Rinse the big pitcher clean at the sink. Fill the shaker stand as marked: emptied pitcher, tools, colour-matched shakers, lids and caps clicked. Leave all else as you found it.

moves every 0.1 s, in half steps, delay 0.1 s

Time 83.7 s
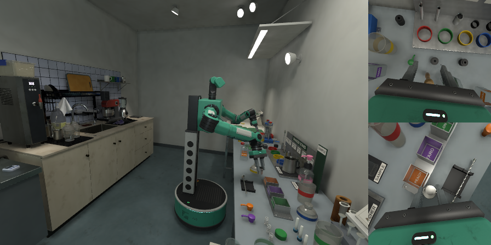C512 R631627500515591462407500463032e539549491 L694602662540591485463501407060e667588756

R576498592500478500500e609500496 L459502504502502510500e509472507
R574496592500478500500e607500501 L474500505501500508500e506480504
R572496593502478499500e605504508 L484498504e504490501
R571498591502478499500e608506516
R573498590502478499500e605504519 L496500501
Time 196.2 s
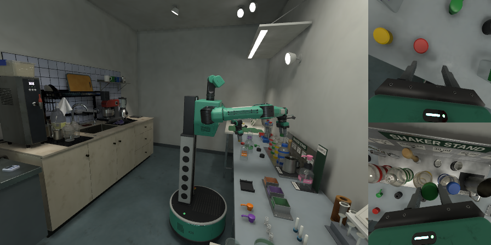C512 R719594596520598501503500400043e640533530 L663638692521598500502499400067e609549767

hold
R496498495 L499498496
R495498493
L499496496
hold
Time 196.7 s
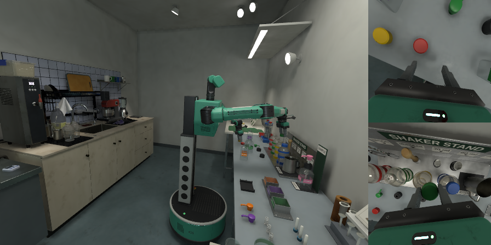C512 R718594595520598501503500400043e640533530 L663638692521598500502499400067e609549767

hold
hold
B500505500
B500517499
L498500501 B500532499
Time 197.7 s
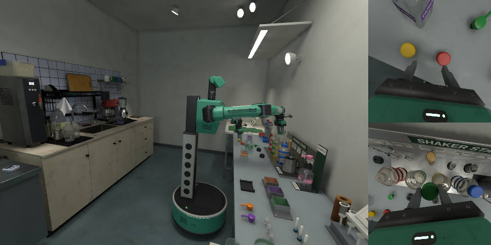C512 R725594618520598500503500400043e646533552 L671638715520598500502499400067e616549789

B500535499
B501520500
hold
hold
hold
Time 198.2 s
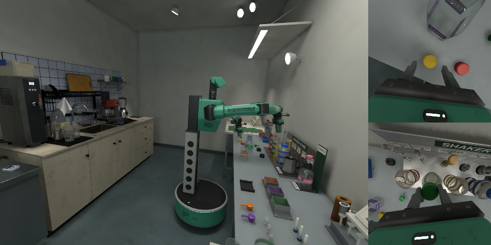C512 R730594632520598500503500400043e651533566 L675638729520598500502499400067e621550804

hold
hold
hold
hold
hold
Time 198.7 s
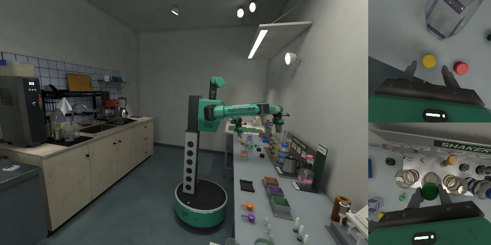C512 R730594632520598500503500400043e651533567 L675638729521598500502499400067e621549804

hold
hold
R496520499
R495540498
R495536498
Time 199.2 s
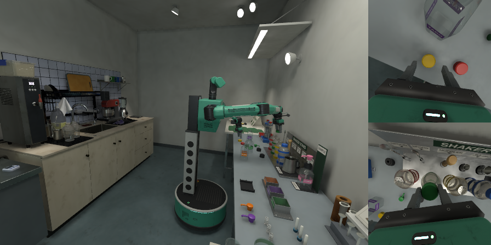C512 R730595632520598501503500400043e651534566 L675638729521598500502499400067e621549804

R497516497
hold
hold
hold
R497498499
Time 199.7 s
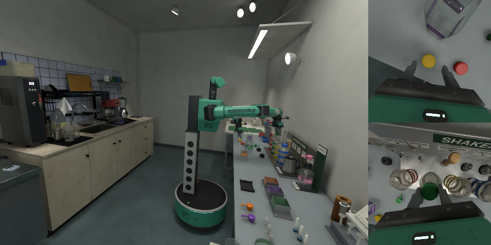C512 R729601631520598501503500400043e651536566 L675638729521598500502499400067e621549804

hold
hold
hold
R496498501
hold
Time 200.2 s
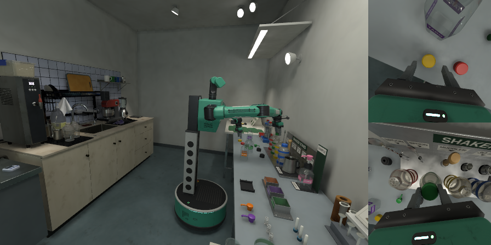C512 R729601631520598501503500400043e651536566 L675638729521598500502499400067e621549804

hold
hold
R499514498 L507522502
R499530498 L514546503502500499500
R499536498 L511554502
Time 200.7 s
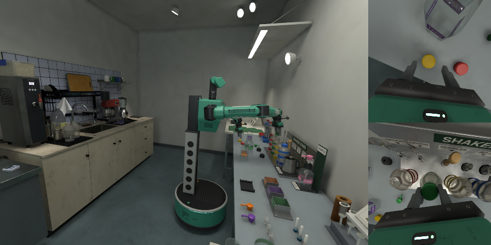C512 R729602632520598501503500400043e651537566 L676639729521598500502499400067e622550803

R497530499 L503544501
R495526498 L498530501
R495522498 L496516499
R497522497 L497508499
R497522499 L497504499500498500465
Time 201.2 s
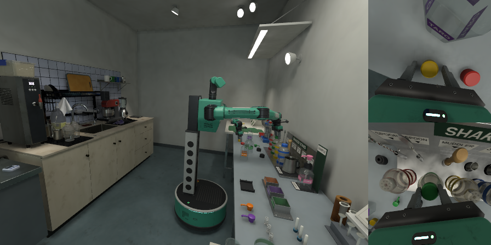C512 R729610632520598501503500400043e652541566 L677650729521598501502500400067e626554802

R497526499
R497528499
hold
hold
hold
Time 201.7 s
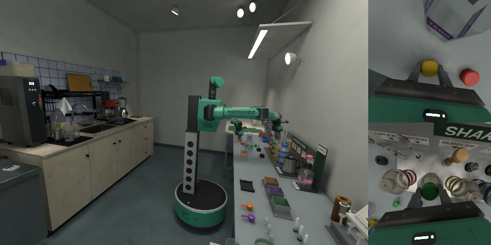C512 R729610631521598501503500400043e652542567 L677650729521598500503500400043e626555802

hold
R496518499 L501478502
R496506499 L501454502
R496496499 L500448500
R496486499 L497462499
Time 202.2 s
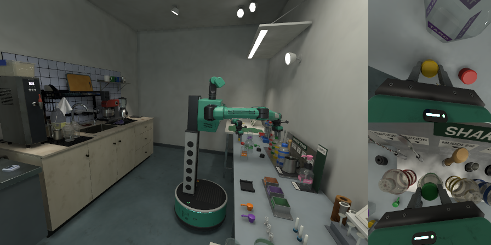C512 R729610631521598501503500400043e651542566 L678646729521598501503500400043e625553802

R496478499 L497478499
R496476499500498500500 L497488499
R496484499
hold
L497498499
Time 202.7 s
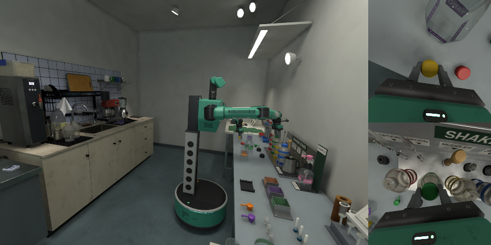C512 R729607632521598501504500400043e651540566 L677641729521598501503500400043e623551803

hold
hold
R497510499 L497452499500504500500
R497522499 L499404498500506500500
R495520498 L499380496500506500500
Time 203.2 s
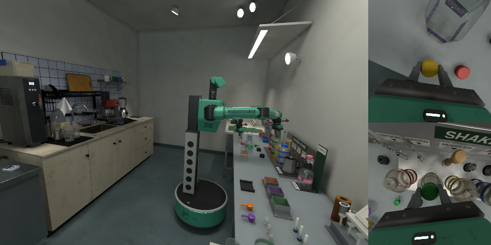C512 R730608632520598501504500400043e651540566 L677638729521598500502500400043e622550803

R495508498500500500521 L501384491500508500500
L509392471500510500500
R497496499 L519404446500510500500
R496468495 L525426423500512500500
R488442485500502500500 L529446411500512500500
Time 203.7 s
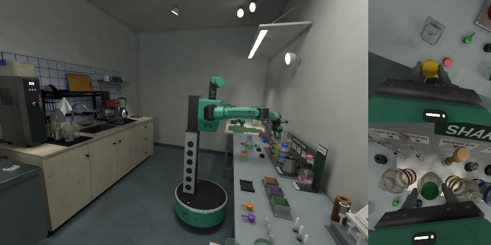C512 R729610632520598500503500400064e651542566 L679609724521598499494500400043e620547804

R465446457499504498500 L528464407500512500500e608546446
R441466432501506497500 L528474407500510500500e607536438
R427486412502508499500 L528482407500510500500
R425496406500510500500 L528488407500510500500
R426498408500510500500 L528492409499510498500
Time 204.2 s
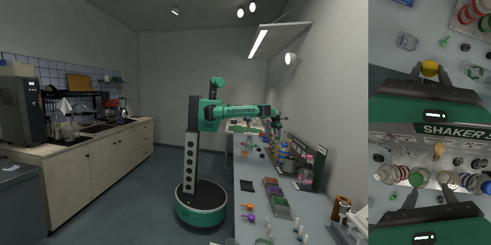C512 R719600619522598500499500400064e645534550 L687600701520598497484500401043e647557790

R425498410500508500500e443486408 L529494411499510498500
R422500409500508500500e438488412 L529496411499508498500
R422500409500510500500 L528498409499508498500
R423500407500510500500 L528498409500510500500
R423498407500508500500 L528498409500510500500
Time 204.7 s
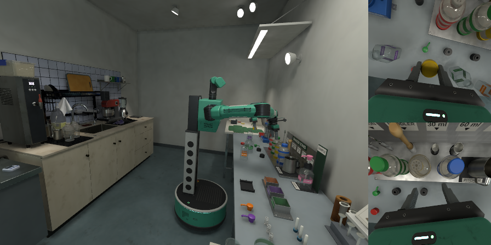C512 R701600595523597498491500400064e629531525 L696599677520598495476500403043e667564769

R423498407499508498500 L527498409499510498500
R424498408499510498500 L527498409499510498500
R425498410500510500500e409500437 L529498411499510498500e539502414
R425498410500510500500 L529500411499508498500e535498410
R425498410500508500500 L529498411499508498500e531496414
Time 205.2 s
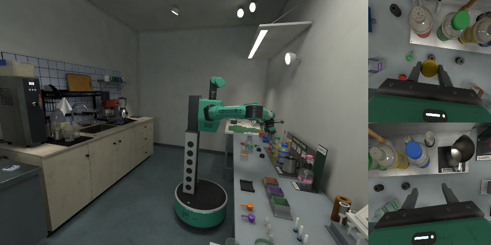C512 R682600571524597496483500401064e606531505 L704599653519598493467500406043e680566747

R425498410500508500500 L529498411499510498500
R428500413500508500500 L527498411499510498500
R432500418499508498500 L527498411499510498500
R442498434497508499500 L530498412500510500500
R456496450498506501500 L530498412500508500500
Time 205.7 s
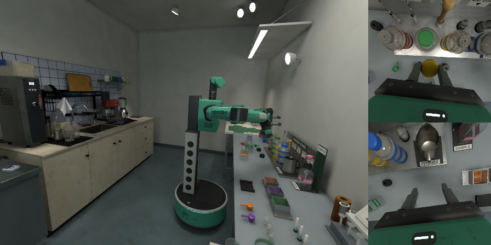C512 R663600548525597494476501403064e577535492 L712599629519598492459500409043e686565724

R471498468 L529498415497508499500
R482498481500502500500 L529498421497508499500
R490498491 L524498436499508498500
R495496498 L516498451499506498500e498488448
L510498469e498490465
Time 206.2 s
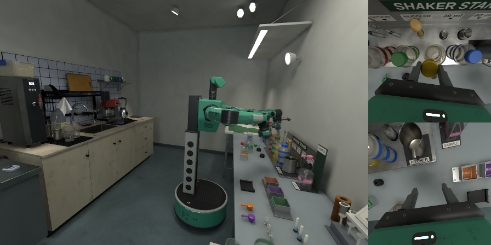C512 R656600539525597493473500404064e566538490 L719599608518598490452500412043e688563702

L506498483
L504498492
L501498497
L498496501500502500500
hold
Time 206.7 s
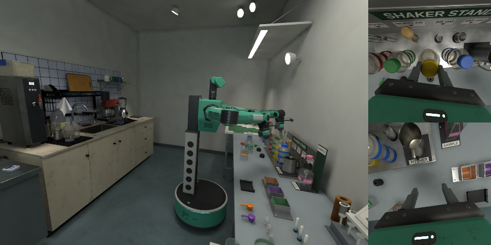C512 R656600538525597493473500404064e565538490 L721599602518598490451500413043e687562697

hold
L499498504
hold
hold
R499498504 L499498504
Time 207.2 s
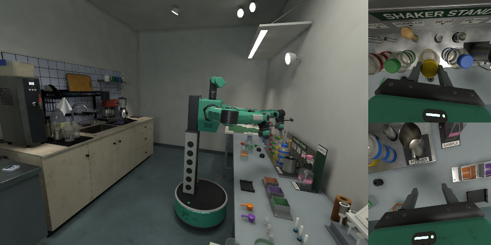C512 R656600538525597493473500404064e565538490 L721599602518598490450500413043e687561697

R500498506 L498498507
L498498507
hold
hold
L499498503
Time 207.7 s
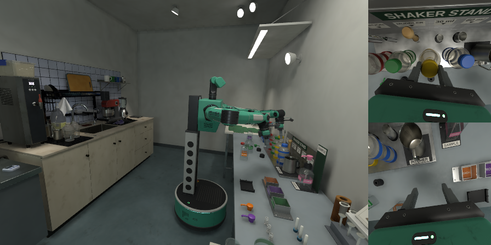C512 R656600539525597493473500404064e566538490 L721599603518598490450500413043e687562697

L499502503
L498516501
L498530501
L498534501
L498530501
